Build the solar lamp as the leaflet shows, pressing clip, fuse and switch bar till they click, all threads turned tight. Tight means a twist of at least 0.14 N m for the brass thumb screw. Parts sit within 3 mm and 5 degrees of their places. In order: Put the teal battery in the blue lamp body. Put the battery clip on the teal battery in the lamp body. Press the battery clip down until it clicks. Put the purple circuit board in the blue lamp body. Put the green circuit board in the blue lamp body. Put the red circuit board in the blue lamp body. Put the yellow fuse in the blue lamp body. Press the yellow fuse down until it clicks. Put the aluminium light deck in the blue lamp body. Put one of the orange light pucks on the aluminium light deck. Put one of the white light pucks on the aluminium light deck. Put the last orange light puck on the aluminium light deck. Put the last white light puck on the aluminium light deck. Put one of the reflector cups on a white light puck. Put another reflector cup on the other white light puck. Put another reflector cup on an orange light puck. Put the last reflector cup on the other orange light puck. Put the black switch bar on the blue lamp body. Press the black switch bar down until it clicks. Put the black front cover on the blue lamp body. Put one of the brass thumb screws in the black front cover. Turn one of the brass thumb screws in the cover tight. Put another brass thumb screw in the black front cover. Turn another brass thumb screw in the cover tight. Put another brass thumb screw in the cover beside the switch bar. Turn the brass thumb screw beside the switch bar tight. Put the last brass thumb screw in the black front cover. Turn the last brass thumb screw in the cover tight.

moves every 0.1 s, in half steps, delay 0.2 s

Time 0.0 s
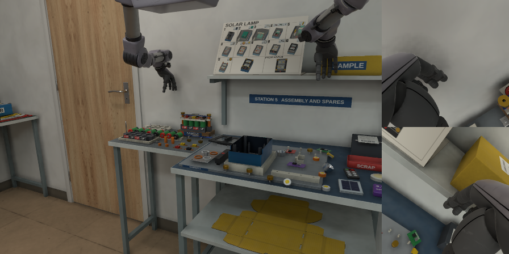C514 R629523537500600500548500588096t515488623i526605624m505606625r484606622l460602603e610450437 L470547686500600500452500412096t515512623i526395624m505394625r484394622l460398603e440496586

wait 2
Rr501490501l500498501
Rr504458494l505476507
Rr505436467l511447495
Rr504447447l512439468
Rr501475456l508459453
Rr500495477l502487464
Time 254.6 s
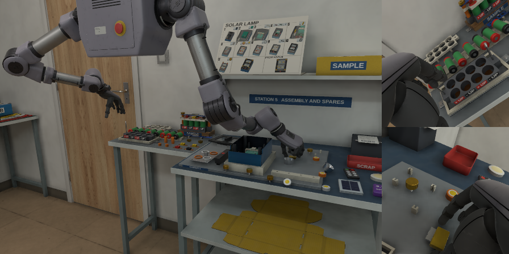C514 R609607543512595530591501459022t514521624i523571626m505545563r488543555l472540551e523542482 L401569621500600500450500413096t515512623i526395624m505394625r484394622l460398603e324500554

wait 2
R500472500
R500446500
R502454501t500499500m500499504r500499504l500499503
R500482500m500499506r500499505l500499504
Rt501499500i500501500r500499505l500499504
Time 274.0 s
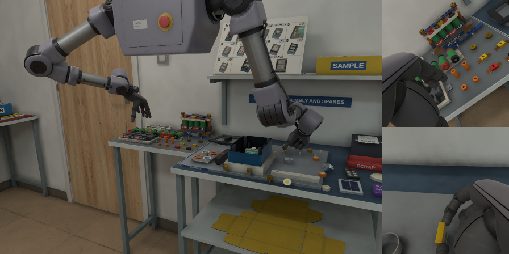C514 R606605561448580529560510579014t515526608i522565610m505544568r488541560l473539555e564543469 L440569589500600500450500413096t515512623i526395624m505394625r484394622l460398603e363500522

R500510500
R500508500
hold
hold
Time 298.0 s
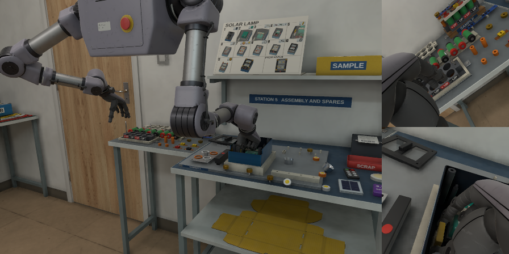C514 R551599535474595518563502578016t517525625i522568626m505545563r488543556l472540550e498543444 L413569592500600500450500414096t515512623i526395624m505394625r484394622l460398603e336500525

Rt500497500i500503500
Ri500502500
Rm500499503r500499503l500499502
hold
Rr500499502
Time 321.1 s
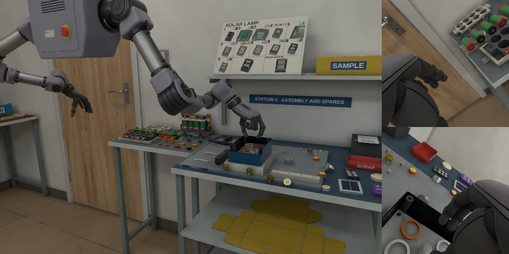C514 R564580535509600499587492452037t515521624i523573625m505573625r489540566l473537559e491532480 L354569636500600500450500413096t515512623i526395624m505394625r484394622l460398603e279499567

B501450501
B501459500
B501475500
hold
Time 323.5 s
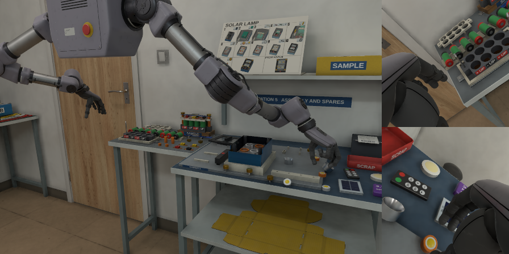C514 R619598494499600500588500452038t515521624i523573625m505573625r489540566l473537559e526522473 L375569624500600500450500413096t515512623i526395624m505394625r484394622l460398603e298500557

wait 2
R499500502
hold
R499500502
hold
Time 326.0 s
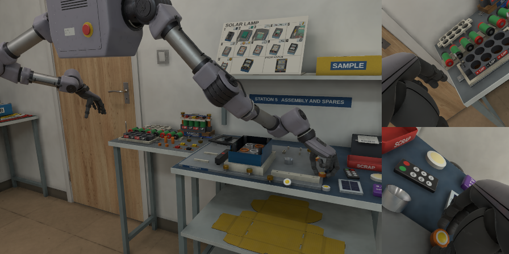C514 R619607494501600500588499452023t515527624i522565625m505565625r489540566l473537559e525526481 L375569624500600500450500413096t515512623i526395624m505394625r484394622l460398603e298500557

Rt500499500i500501500m500496500
Rm500495500
Rt501504499i500498499m500499499
Rt501510498i500495499m500499499r500501498l500500498
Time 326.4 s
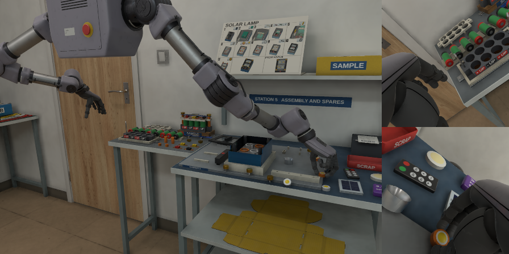C514 R619607494501600500588499452020t515527624i522564625m505561625r489540566l473537559e525526481 L375569624500600500450500413096t515512623i526395624m505394625r484394622l460398603e298500557

Rt501509498r500500497
Rt500506499i500497500l500500497
Rt500506499i500496499m500497499r500500497
Rt501507499r500500497l500500498
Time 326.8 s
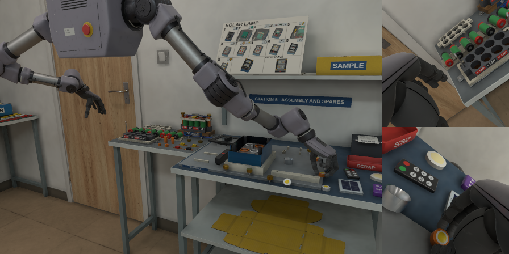C514 R619607494501600500588499452018t515529624i522563625m505562625r489540564l473537558e525526481 L374569624500600500450500413096t515512623i526395624m505394625r484394622l460398603e298500557

Rl500500498
R499496502t501509498i500495499m500496499r500500497l500500498
R488476507l500500498
R470454516500498500500r500501497l500501498
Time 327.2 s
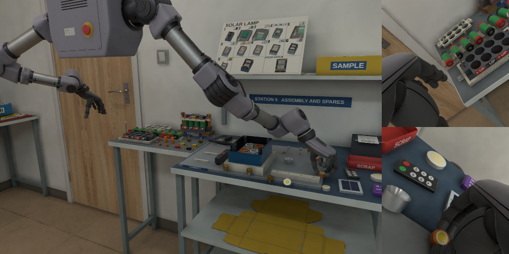C514 R619607494501600500588499452018t515529624i522563625m505561625r489540561l473537555e525526481 L375569624500600500450500413096t515512623i526395624m505394625r484394622l460398603e298500557

R446446529500494500500t501510497i500494498m500496498l500501498
R423450543502490501500t501511497m500495498r500501498l500501498
R413454551502488501500i499493498r500501499
R411454550501488503500r500501499l500501499
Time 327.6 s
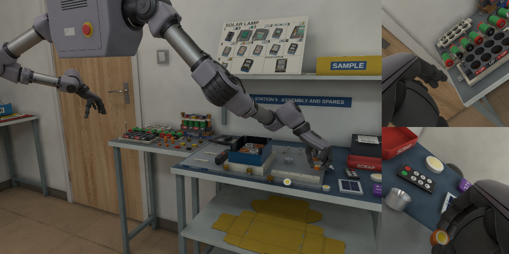C514 R611598498501600500589499454018t515529624i522563625m505561625r488541557l473538553e521523466 L375569624500600500450500413096t515512623i526395624m505394625r484394622l460398603e298500557

R414454549501490503500t501511497r500501499
R411452550502490501500r500501499l500501499
R411452550502490501500
R411456550501490503500
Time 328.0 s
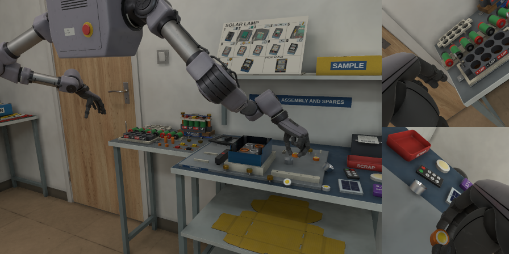C514 R593588508501600501592499461017t514529624i522563625m505561625r488542556l472539551e517519456 L375569624500600500450500413096t515512623i526395624m505394625r484394622l460398603e298500557

R409468554501488503500
R407488555502488501500
R404508555502488501500
R407526553500490500500
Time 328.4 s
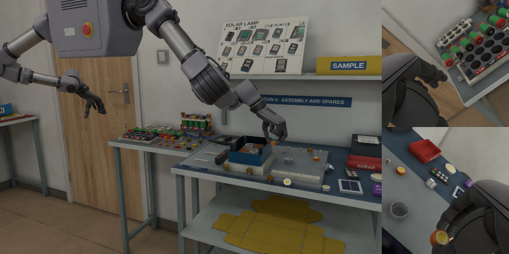C514 R575581518501600501595500468017t514529624i522563625m505561625r488543556l472540551e508525455 L375569624500600500450500413096t515512623i526395624m505394625r484394622l460398603e298500557

R422540546500490500500
R435546537500492500500
R463532522
R487512509
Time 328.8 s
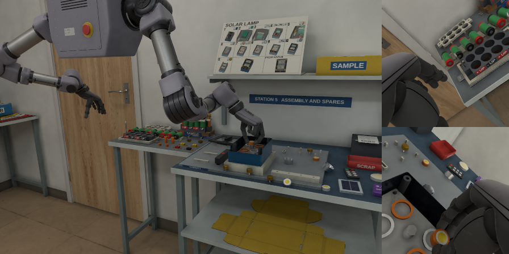C514 R557587528501600501597499475017t514529624i522563625m505561625r488543556l472540551e485539466 L374569624500600500450500413096t515512623i526395624m505394625r484394622l460398603e298500557

R500500500502500501500
hold
hold
hold
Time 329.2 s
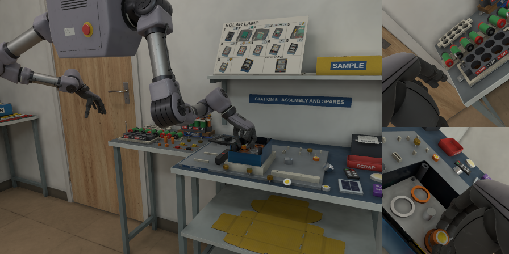C514 R554589530501600502597500476017t514529624i522563625m505561625r488543556l472540551e482540467 L375569624500600500450500413096t515512623i526395624m505394625r484394622l460398603e298500557

R502504501
R503508499
R501510498
R500508500
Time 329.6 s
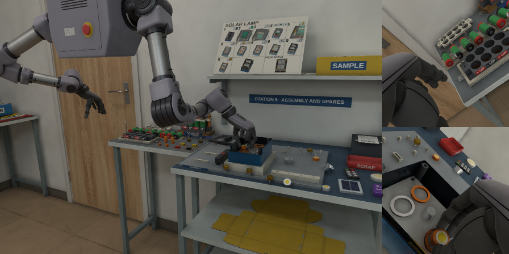C514 R554590530500600502597500476017t514529624i522563625m505561625r488543556l472540551e483540468 L375569624500600500450500413096t515512623i526395624m505394625r484394622l460398603e298500557

R500510500
R500510500
R500500500
R497500501
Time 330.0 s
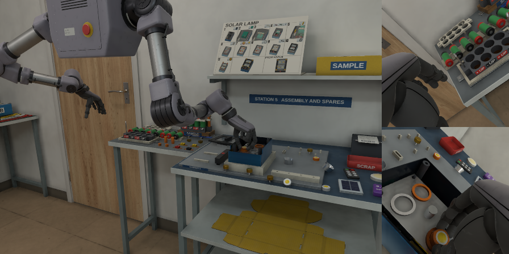C514 R554591530501600502597500476017t514529624i522562625m505560625r488543556l472540551e482540468 L375569624500600500450500413096t515512623i526395624m505394625r484394622l460398603e298500557

Rt503513497l500501500
hold
hold
hold
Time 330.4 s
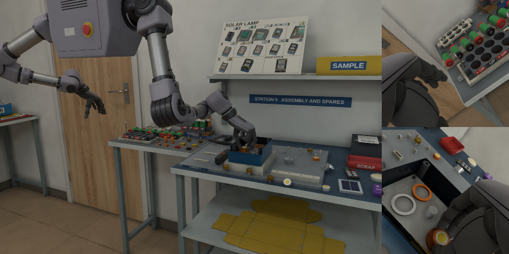C514 R554591530501600502597500476017t515529624i522562625m505560625r488543556l472540551e482540468 L375569624500600500450500413096t515512623i526395624m505394625r484394622l460398603e298500557

Rt501509498i500495499m500497499
Rt500503500i500498500m500499500
Rt500499500i500501500m500501500
hold
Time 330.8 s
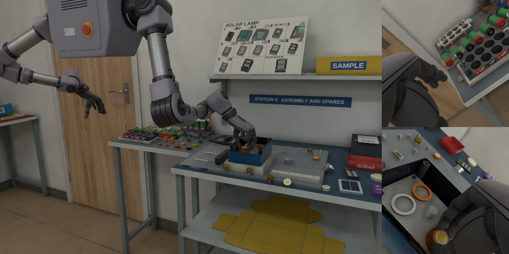C514 R554591530501600502597500476018t515529624i522562625m505560625r488543556l472541551e482540468 L375569624500600500450500413096t515512623i526395624m505394625r484394622l460398603e298500557

Ri500501500m500501500
Rt500499500i500502500m500502500
Rt500497500i500504500m500504500
Rt500494500i501508500m500510500r500499503l500499502
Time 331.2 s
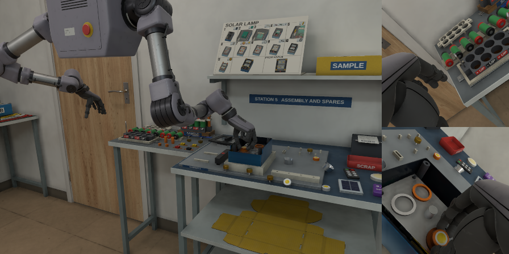C514 R554591530501600502597500476020t515527625i522563625m505561625r488543556l472541551e482540468 L375569624500600500450500413096t515512623i526395624m505394625r484394622l460398603e298500557

Rt500496500i501506500m500511501r500498506l501498505
Rt500499500m500510501r500497507l501497505
Rm500503500r500498506l501498506
Rr500500504
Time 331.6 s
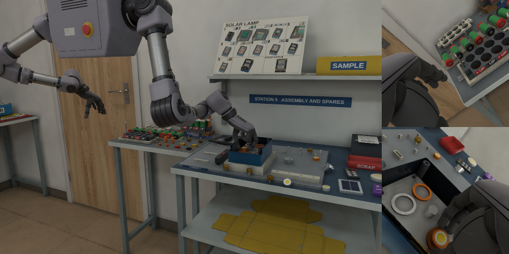C514 R554591530500600502597500476033t515522625i523570625m505570625r488541560l473539554e482540468 L375569624500600500450500413096t515512623i526395624m505394625r484394622l460398603e298500557

Rr500500503l500500503
hold
Rm500500501
Rm500499501
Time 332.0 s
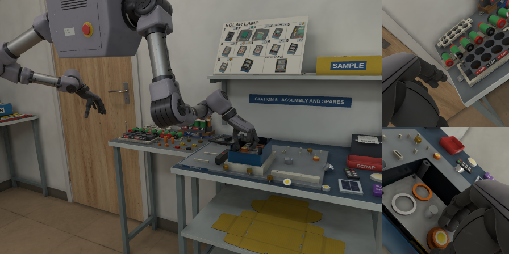C514 R554591530501600502597500476033t515523625i523571625m505571625r489540566l473538559e482540468 L375569624500600500450500413096t515512623i526395624m505394625r484394622l460398603e298500557

hold
R500496500
R498480499
R500462500t500499500i500501500m500501500
R500452500t500497500i500503500m500503500
R500454500
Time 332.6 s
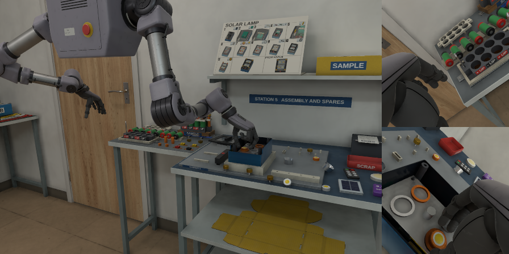C514 R554587530501600502597500476033t515523625i523571625m505571626r489540566l473538559e483540467 L374569624500600500450500413096t515512623i526395624m505394625r484394622l460398603e298500557

R500470500
hold
hold
R500500500
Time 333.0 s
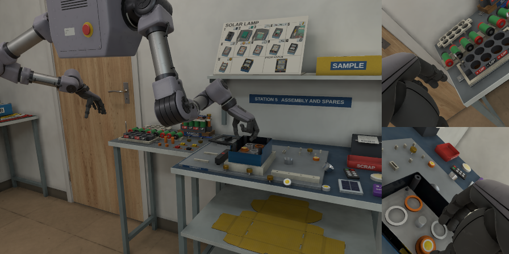C514 R554581530501600502597500476038t515520625i523574625m505574626r489540566l473538559e486539465 L375569624500600500450500413096t515512623i526395624m505394625r484394622l460398603e298500557

hold
hold
hold
R501500498
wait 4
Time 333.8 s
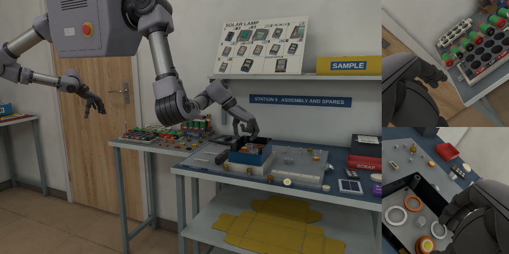C514 R554581530500600502597500476038t515520625i523574625m505574626r489540566l473538559e486538465 L375569624500600500450500413096t515512623i526395624m505394625r484394622l460398603e298500557

B495495500
B486486500
B474475500
B465467501
B459461501
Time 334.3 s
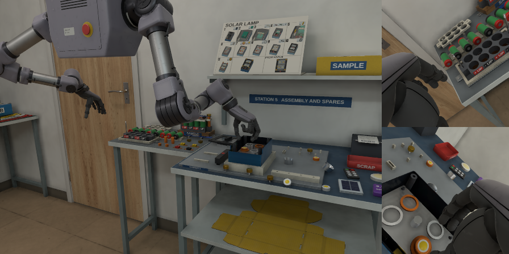C514 R556581524500600502597500476038t515520625i523574625m505574626r489540566l473538559e488538458 L376569618500600500450500413096t515512623i526395624m505394625r484394622l460398603e299499550

B456457501
B454455501
B455456501
R500500500 B459461500
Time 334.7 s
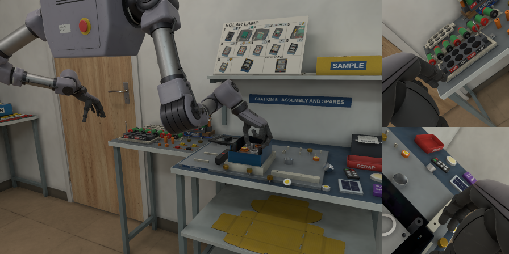C514 R562581500500600502597500476038t515520625i523574625m505574626r489540566l473538559e494538434 L382569593500600500450500413096t515512623i526395624m505394625r484394622l460398603e305499526

B465467500
B474475500
B484485501
hold
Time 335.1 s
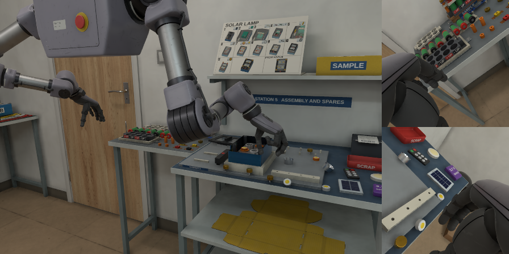C514 R567581479500600502597500476038t515520625i523574625m505574626r489540566l473538559e499538415 L387569573500600500450500413096t515512623i526395624m505394625r484394622l460398603e310500505

hold
hold
hold
hold
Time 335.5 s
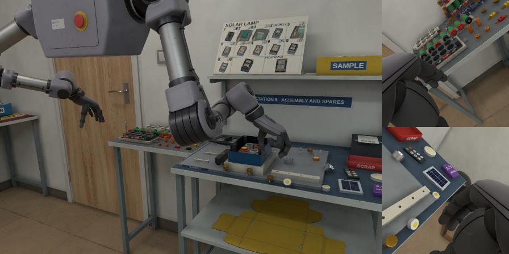C514 R567581479500600502597500476038t515520625i523574625m505574626r489540566l473538559e500538413 L387569572500600500451500413096t515512623i526395624m505394625r484394622l460398603e311500504

hold
hold
R521510497500486500500
R543520494500472500500
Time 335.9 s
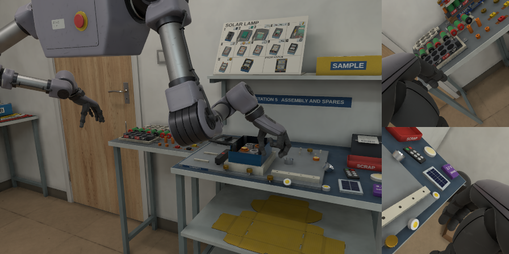C514 R567581478500600502597500476038t515520625i523574625m505574626r489540566l473538559e500538413 L387569571500600500451500413096t515512623i526395624m505394625r484394622l460398603e311500504

R556524490500464500500
R557524492500462500500
R554524493500462500500
R554524493500464500500
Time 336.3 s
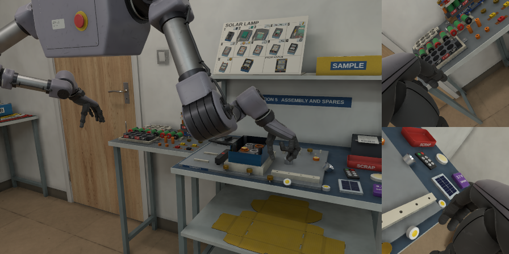C514 R577585477500600502600500499038t515520625i523574625m505574626r489540566l473538559e511531405 L387569571500600500451500413096t515512623i526395624m505394625r484394622l460398603e311499504

R554524493500464500500
R553524492500464500500
R554526493500464500500
R555524491501464498500
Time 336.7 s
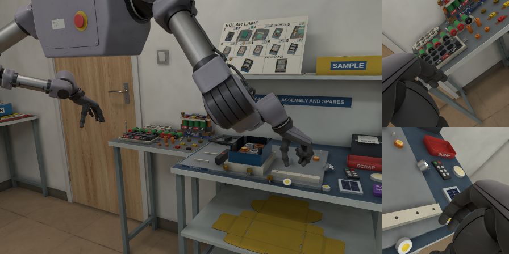C514 R588590476499600501597501525038t515520625i523574625m505574626r489540566l473538559e522523401 L387569571500600500451500413096t515512623i526395624m505394625r484394622l460398603e311500504

R554524493501464498500
R553524492498464499500
R554524493498464499500
R556524494500464500500
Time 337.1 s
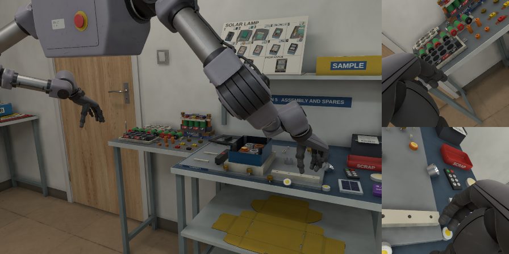C514 R599596474499600500587501549038t515520625i523574625m505574626r489540566l473538559e529520403 L387569571500600500451500413096t515512623i526395624m505394625r484394622l460398603e311500504

R554524493501464498500
R552522494501466498500
R533514496499476497500
R513504500
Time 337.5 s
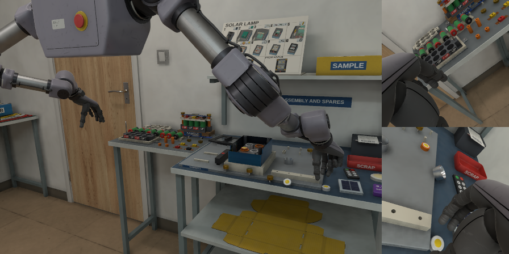C514 R610601473499600500572500569038t515520625i523574625m505574626r489540566l473538559e535520409 L387569571500600500451500413096t515512623i526395624m505394625r484394622l460398603e311500503

hold
hold
hold
hold
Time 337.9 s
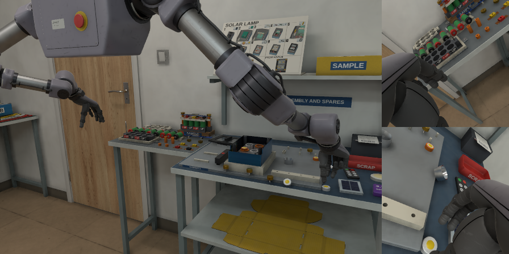C514 R612601473500600500569500572038t515520625i523574625m505574626r489540566l473538559e536520411 L387569571500600500451500413096t515512623i526395624m505394625r484394622l460398603e311500503

hold
R497500501
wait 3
R501522498
R504544497
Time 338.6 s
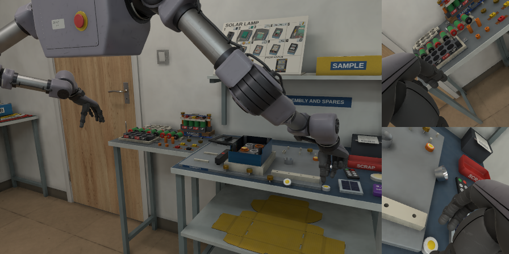C514 R612601473500600500569500572038t515520625i523574625m505574626r489540566l473538559e536520411 L387569571500600500451500413096t515512623i526395624m505394625r484394622l460398603e311500504

R500548500
R500534500
R501516498500500500500
hold
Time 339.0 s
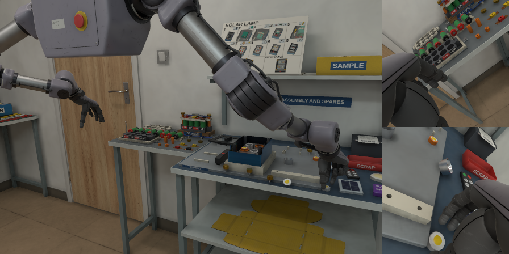C514 R612608473500600500569500572038t515520625i523574625m505574626r489540566l473538559e534525416 L387569571500600500451500413096t515512623i526395624m505394625r484394622l460398603e311500503

R502500501
Rt500503500i500498500m500497500
Rt500507500i500495500m500494500
hold
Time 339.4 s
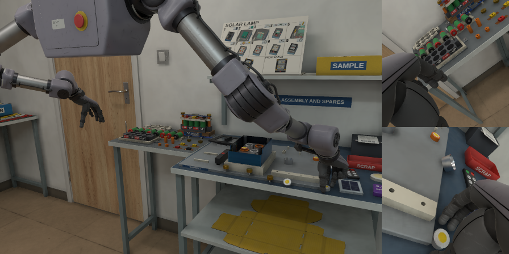C514 R612610473500600500569500572038t515520625i523574625m505574626r489540566l473538559e534525417 L387569571500600500451500413096t515512623i526395624m505394625r484394622l460398603e311500503

Rt500506500i500495500m500494500
Rt500505500i500495500m500494500
Rt500505500i499495500m500494500
Rt500505500i499495500m500494500
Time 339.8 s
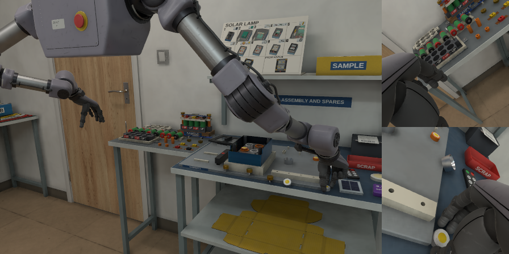C514 R612610473500600500569500572025t515527625i522568625m505567626r489540566l473538559e534525417 L387569571500600500451500413096t515512623i526395624m505394625r484394622l460398603e311500503

Rt500500499i499494500m500498500
Rt500505498i500498499m500497498
Rt501510497i500497498m500496497r500501498l500500498
Rt501515496i500496498m500495497r500500497
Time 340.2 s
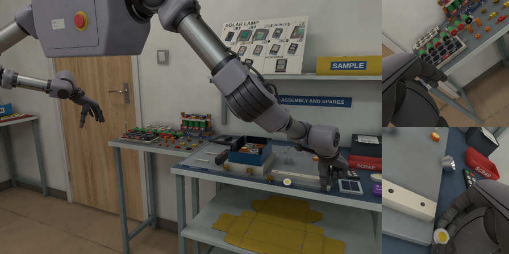C514 R612610473500600500569500572020t515528625i522564626m505563626r489540566l473538559e534525417 L387569571500600500451500413096t515512623i526395624m505394625r484394622l460398603e311500504

Rl500500497
Rt501512497r500500497
Rm500494498r500500497l500500498
Ri500494498l500500498
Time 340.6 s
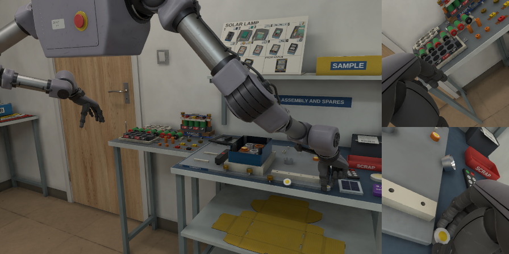C514 R612610472500600500569500572018t515531624i522565625m505563625r489540563l473538557e534525417 L387569571500600500451500413096t515512623i526395624m505394625r484394622l460398603e311500504

R500496500r500500497l500500498
R500474500
R496448503t502511497r500501497l500501498
R482434518500504500500
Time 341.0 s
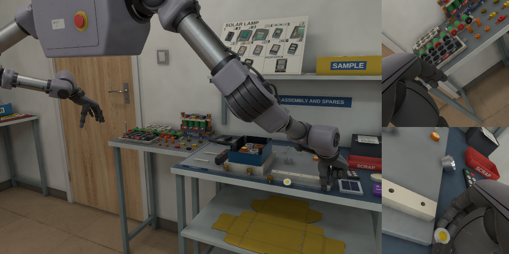C514 R612609473500600500569500572018t515531624i522564625m505562625r489540559l473538554e534524416 L387569571500600500451500413096t515512623i526395624m505394625r484394622l460398603e311500504

R463432540501506503500
R443442561502508501500r500501499l500501498
R433454574502510501500
R426462579502512501500
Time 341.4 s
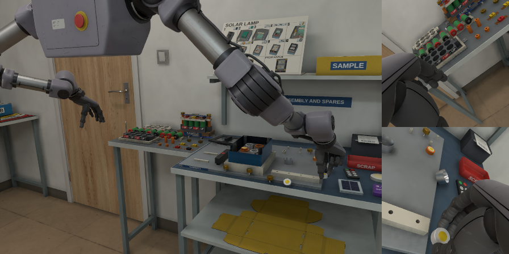C514 R607596478500600500571500570018t515531624i522564625m505562625r488541557l473539553e534519408 L387569571500600500451500413096t515512623i526395624m505394625r484394622l460398603e311500504

R426462579502512501500r500501499l500501499
R428462579500510500500
R428462579499510502500
R427462580499510502500
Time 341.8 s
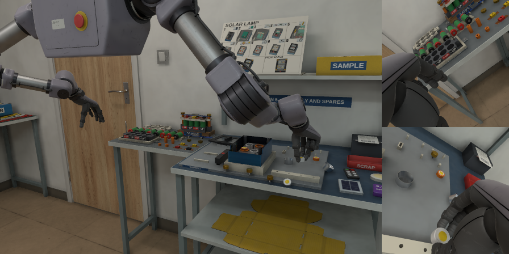C514 R592588493500600501577499564018t515531624i522564625m505562625r488542556l472540551e525529413 L387569571500600500451500413096t515512623i526395624m505394625r484394622l460398603e311500503

R427464580502510501500
R425472581502510501500
R426486579500510500500
R429508577500510500500
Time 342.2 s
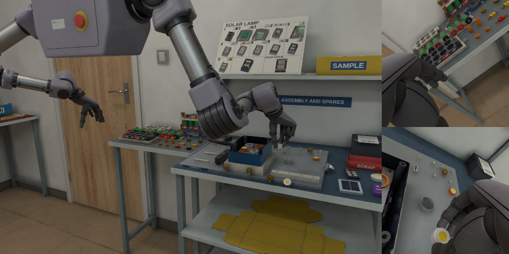C514 R577580510500600501581499558018t515531624i522564625m505562625r488543556l472540550e510541429 L387569571500600500451500413096t515512623i526395624m505394625r484394622l460398603e311500503

R439532566500510500500
R463552540
R486558515
R500540500
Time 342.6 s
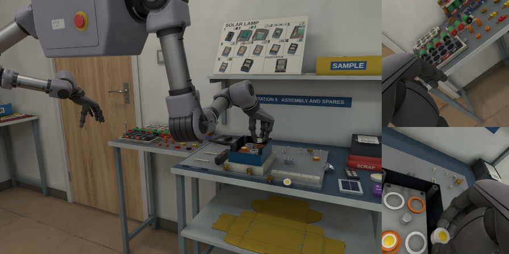C514 R563583524500600501585500552018t515531624i522564625m505562625r488543556l472540550e493547448 L387569571500600500451500413096t515512623i526395624m505394625r484394622l460398603e311500503

hold
hold
hold
hold
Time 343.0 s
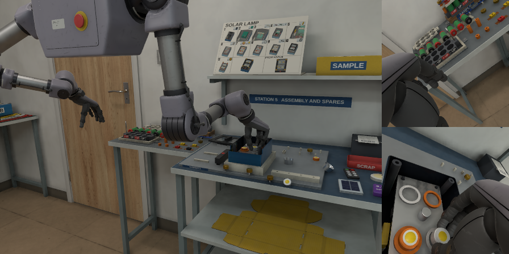C514 R563590525500600501585500552018t515531624i522564625m505562625r488543556l472540550e492547448 L387569571500600500451500413096t515512623i526395624m505394625r484394622l460398603e311500503

hold
R501502498499500502500
R503504499498500504500
R503504499
hold
R500502500t500511497
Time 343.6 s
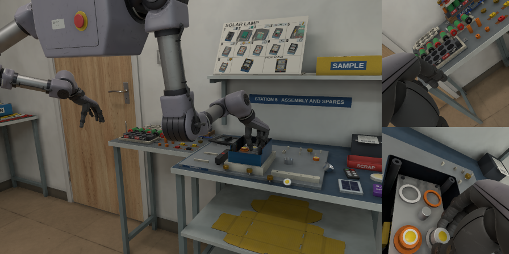C514 R563590525498600501585501552018t515531624i522564625m505562625r488543556l472540550e493547448 L387569571500600500451500413096t515512623i526395624m505394625r484394622l460398603e311500503

R500506500
R500508500
R500510500
R498512499
